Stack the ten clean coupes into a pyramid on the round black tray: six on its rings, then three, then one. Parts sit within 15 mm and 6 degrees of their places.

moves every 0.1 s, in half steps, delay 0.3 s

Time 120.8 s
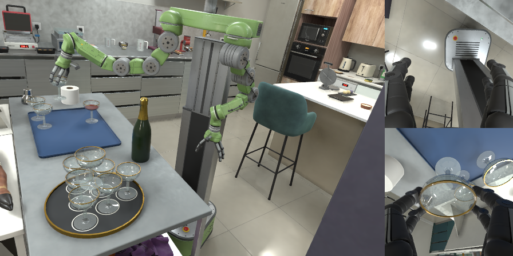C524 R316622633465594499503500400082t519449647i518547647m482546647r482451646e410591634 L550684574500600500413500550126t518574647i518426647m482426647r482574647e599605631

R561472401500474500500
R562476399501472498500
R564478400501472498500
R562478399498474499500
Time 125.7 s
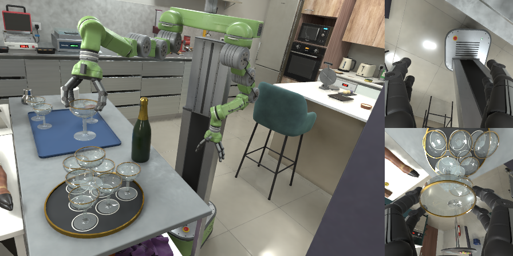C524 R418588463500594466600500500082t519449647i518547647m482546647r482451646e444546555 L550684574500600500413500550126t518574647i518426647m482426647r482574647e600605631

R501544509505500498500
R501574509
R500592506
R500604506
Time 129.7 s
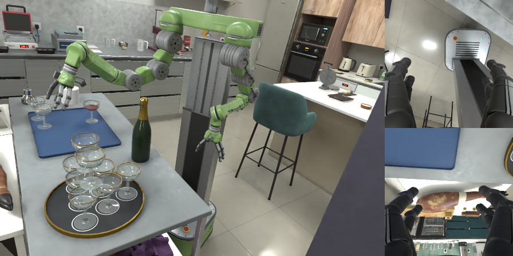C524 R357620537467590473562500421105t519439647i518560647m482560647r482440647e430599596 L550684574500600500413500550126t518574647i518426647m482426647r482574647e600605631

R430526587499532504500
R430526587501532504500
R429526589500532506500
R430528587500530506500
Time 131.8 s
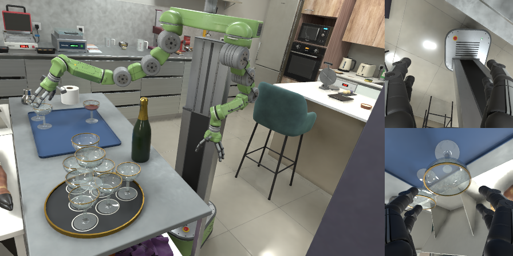C524 R310643594450587502496500400105t519439647i518560647m482560647r482440647e414601615 L550684574500600500413500550126t518574647i518426647m482426647r482574647e600605630

hold
R503514503
R502532505
R502546505
R502542501t500503500i500498500m500498500r500501500
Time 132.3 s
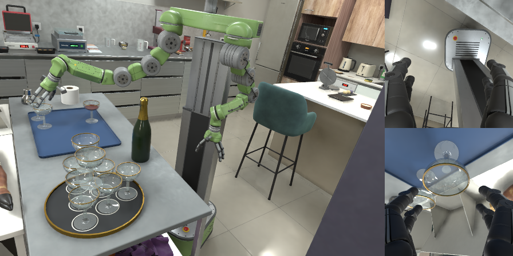C524 R310643594450586502496500400105t519439647i518560647m482560647r482440647e414601615 L550684574500600500413500550126t518574647i518426647m482426647r482574647e600605630

R503536499t500509500i500492500m500492500r500507500
R503524499t500512500i500489500m500488500r500510500
R504512501i500489500m500488500r500510500
R504502501t500497500i500490500m500495500r500510500
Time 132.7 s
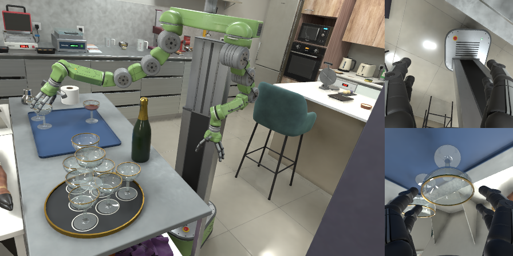C524 R310651594450587502496500400104t519440647i518560647m482560647r482440647e415603616 L550684574500600500413500550126t518574647i518426647m482426647r482574647e600605631

Rt500491500i500501500m500501500r500504500
Rt500497500i500497500m500496500
Rt500507500i500488500m500487500r500511500
R503496499t500515500i500479499m500479499r500520499
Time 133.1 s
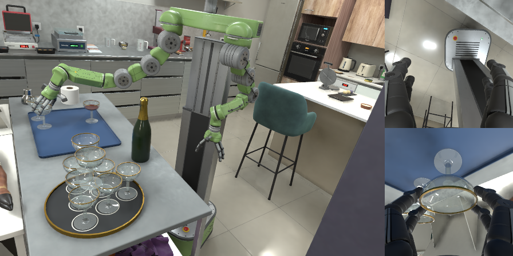C524 R310655594450586502496500400085t519448647i518549647m482549647r482450647e415604616 L550684574500600500413500550126t518574647i518426647m482426647r482574647e600605630

R503486499t500514500i500478498m500478498r500523498
R503470499
R503442499
R504418499
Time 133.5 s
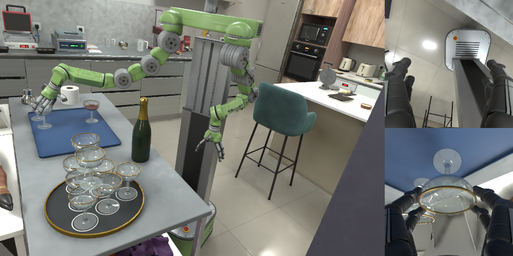C524 R310655594450587502496500400082t519448647i518547647m482546647r482450647e415604616 L550684574500600500413500550126t518574647i518426647m482426647r482574647e600605630

R508396495
R514386486
R521382476500498500500
R529386466500496500500
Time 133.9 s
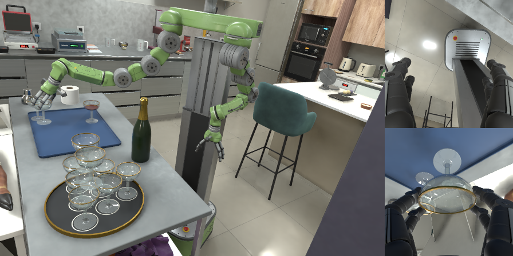C524 R310645594450586502496500400081t519449647i518546647m482546647r482450647e415602615 L550684574500600500413500550126t518574647i518426647m482426647r482574647e600605631

R538392454503496499500
R546402444501494498500
R554412432500494500500
R561424426500494500500
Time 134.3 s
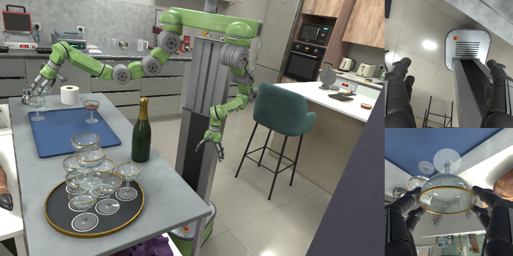C524 R314623589449586501498500400081t519449647i518546647m482546647r482450647e414596613 L550684574500600500413500550126t518574647i518426647m482426647r482574647e600605631

R567438420500492500500
R571448415501492498500
R574462412501492498500
R578468409500492500500
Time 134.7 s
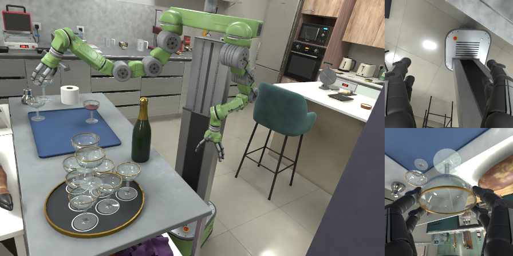C524 R324606577449586499501500400081t519449647i518546647m482546647r482450647e415591606 L550684574500600500413500550126t518574647i518426647m482426647r482574647e600605630

R581476412500490500500
R581478412500490500500e540484461 Le500500500
R582478415500492500500
R582478415498492499500
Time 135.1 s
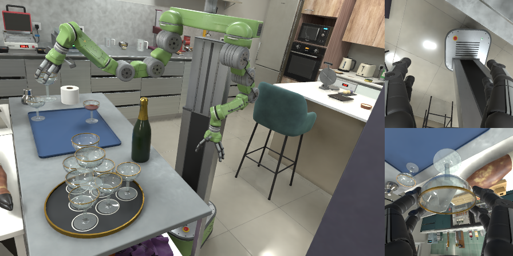C524 R338597559450586497507500400081t519449647i518546647m482546647r482450647e421588597 L550684574500600500413500550126t518574647i518426647m482426647r482574647e600605630

R584480415499490497500
R581480417501490498500
R583480417500492500500
R585478418500492500500
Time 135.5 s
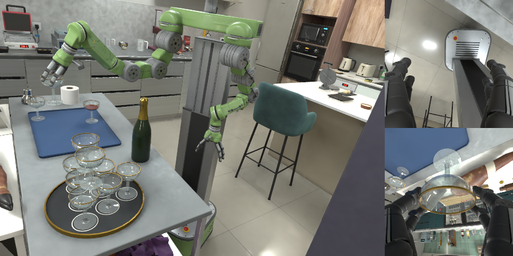C524 R354593540450586493513500401081t519449647i518546647m482546647r482450647e429585589 L550684574500600500413500550126t518574647i518426647m482426647r482574647e600605630

R586478421500490500500
R586478421498490499500
R585480422498490499500
R587480423498492499500
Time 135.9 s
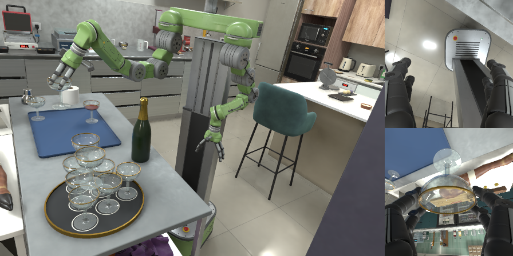C524 R371590523451586491519501402081t519449647i518546647m482546647r482450647e437581580 L550684574500600500413500550126t518574647i518426647m482426647r482574647e600605630

R587478425500492500500
R589478424500490500500
R590480426498490499500
R590482426498490499500
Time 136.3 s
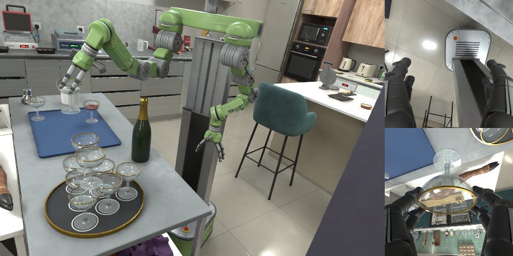C524 R388586506451587488525500403081t519449647i518546647m482546647r482450647e445576571 L550684574500600500413500550126t518574647i518426647m482426647r482574647e600605630

R590482428498492499500
R592484429500492500500
R592488429500490500500
R594490430498490499500
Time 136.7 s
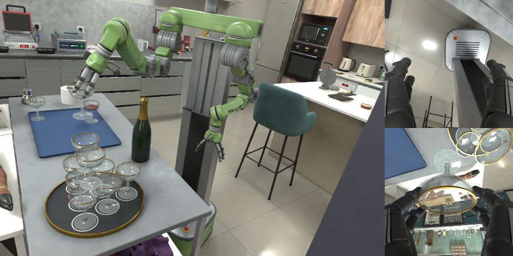C524 R406583490452587485532501405081t519449647i518546647m482546647r482450647e454570562 L550684574500600500413500550126t518574647i518426647m482426647r482574647e600605630

R593496431498490499500
R591504435498490499500
R580516444498492499500
R562526459498494499500
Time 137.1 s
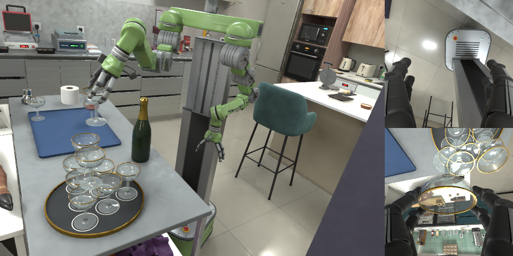C524 R425580475453587483537501407081t519449647i518546647m482546647r482450647e463560554 L550684574500600500413500550126t518574647i518426647m482426647r482574647e600605630

R536532477
R513528492
R497516501498498499500
R497504503
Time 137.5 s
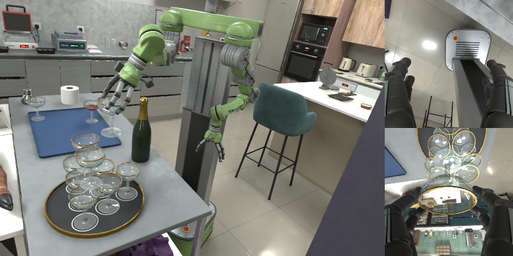C524 R442584463454587480542501409081t519449647i518546647m482546647r482450647e472550549 L550684574500600500413500550126t518574647i518426647m482426647r482574647e600605630

hold
hold
hold
hold
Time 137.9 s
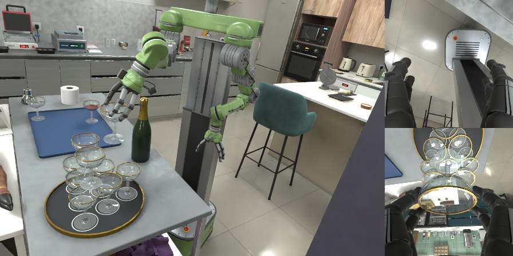C524 R444588461455587479543501410081t519449647i518546647m482546647r482450647e473552549 L550684574500600500413500550126t518574647i518426647m482426647r482574647e600605630

R495498507
R495498509
hold
hold
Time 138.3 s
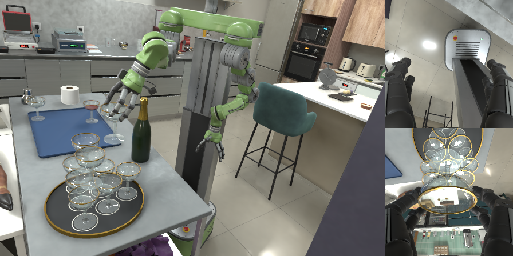C524 R444588461455587479543501410081t519449647i518546647m482546647r482450647e473552549 L550684574500600500413500550126t518574647i518426647m482426647r482574647e600605631

hold
R500520506
R499544508
R499576508
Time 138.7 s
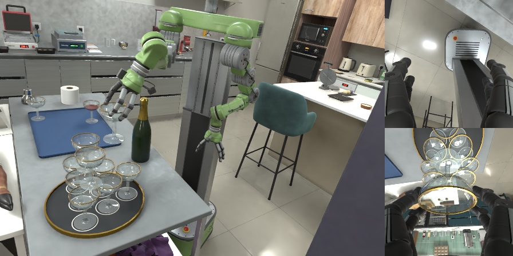C524 R443588461455587479543500410081t519449647i518546647m482546647r482450647e473553549 L550684574500600500413500550126t518574647i518426647m482426647r482574647e600605630

R498592506
R499604504
R499600504
R501582504
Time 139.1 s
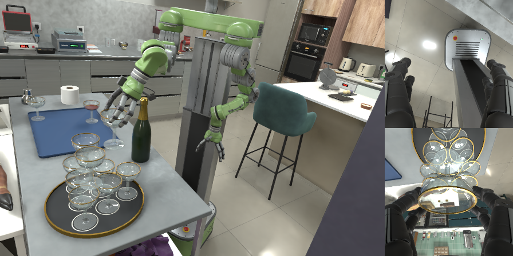C524 R443596462455587479543501410081t519449647i518546647m482546647r482450647e472560550 L550684574500600500413500550126t518574647i518426647m482426647r482574647e600605631

R501566504
R501540504
R501524504t499508500i500485499m500485499r500518499
R499508504t500503500i500495500m500495500r500506500
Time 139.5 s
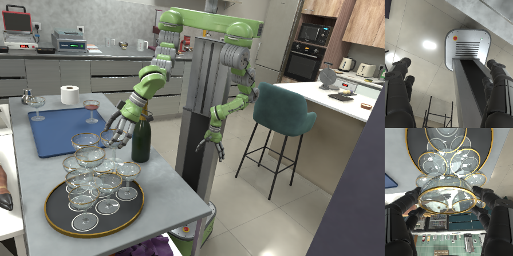C524 R443617462455587479543501410081t519449647i518546647m482546647r482450647e472570552 L550684574500600500413500550126t518574647i518426647m482426647r482574647e600605631

R499502504t500499500i500501500m500501500r500499500
R499502504t500499500i500501500m500501500r500499500
Rt500498500i500502500m500502500r500499500
Rt500498500i500502500m500502500r500498500
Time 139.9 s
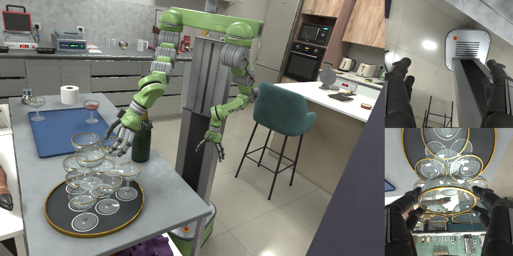C524 R443623462455587479543501410082t519448647i518546647m482546647r482450647e473572553 L550684574500600500413500550126t518574647i518426647m482426647r482574647e600605631

R499498504t500495500i500507500m500507500r500495500
R499486504t500492500i500512500m500512500r500490500
R499472504t500495500r500493500
R499446504r500497500
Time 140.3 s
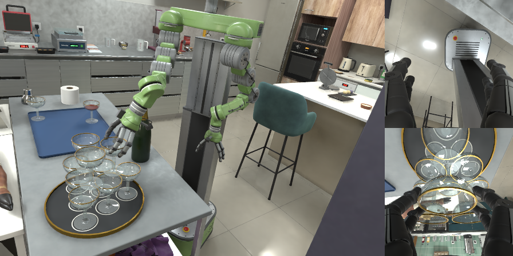C524 R443623462455587479543501410086t519446647i518548647m482548647r482447647e472572552 L550684574500600500413500550126t518574647i518426647m482426647r482574647e600605631

R496424505
R481406512500502500500
R459402519500504500500
R432414531499506502500
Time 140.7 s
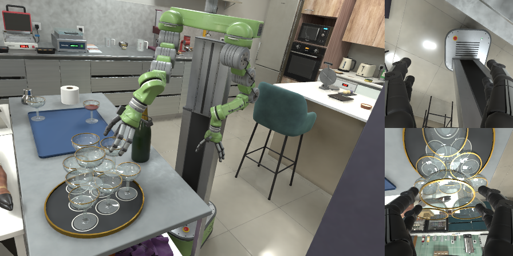C524 R443618462455587479543500410104t519440647i518560647m482559647r482440647e472571552 L550684574500600500413500550126t518574647i518426647m482426647r482574647e600605631

R412432538499506502500
R400458547499508502500
R394472551500508500500
R393490555500510500500
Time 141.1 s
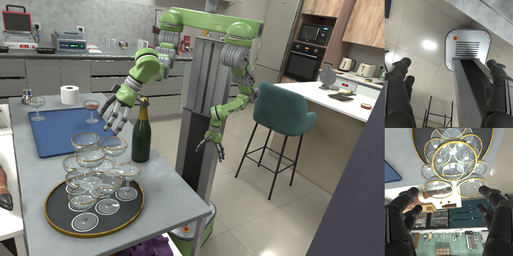C524 R436599465454586479541500409104t519440647i518560647m482560647r482440647e469567552 L550684574500600500413500550126t518574647i518426647m482426647r482574647e600605630

R392496557499510502500
R396504558501510503500
R399508561501508503500
R400514564499508502500
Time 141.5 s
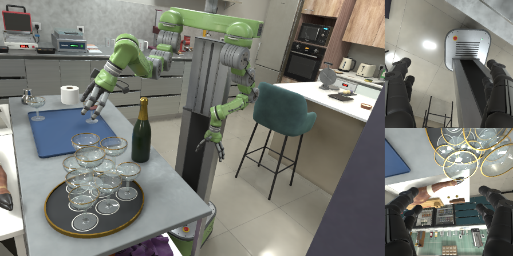C524 R415593474453586481536499407104t519440647i518560647m482560647r482440647e458570556 L550684574500600500413500550126t518574647i518426647m482426647r482574647e600605631

R400518564499510502500
R402520565499510502500
R405524568501508503500
R408526571501508503500
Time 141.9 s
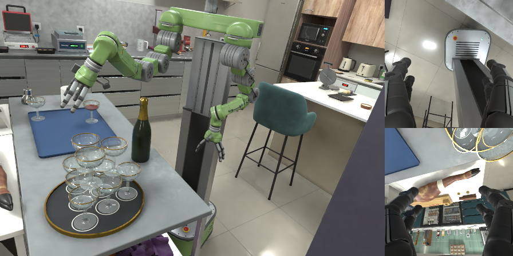C524 R394595486451586484531500405104t519440647i518560647m482560647r482440647e448576561 L550684574500600500413500550126t518574647i518426647m482426647r482574647e600605631

R410524572499508502500
R411526574499510502500
R413526577499510502500
R415526578499510502500
